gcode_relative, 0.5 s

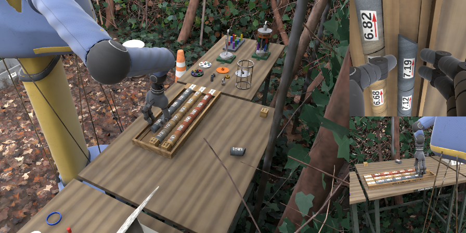R 476 -277 60, -10 6 -99, -86 49 12, 36, tips 0 -29 176, 15 28 178, -15 29 178. Base. Camera 605 -1410 953, -3 79 -61, 100 1 -4

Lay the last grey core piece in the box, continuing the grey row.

G91 G1 X102.8 Y-50.7 Z43.2 A-0.2 B-0.1 C-14.3 S38.7
M100 (thumb) 0.0 -1.5 0.0
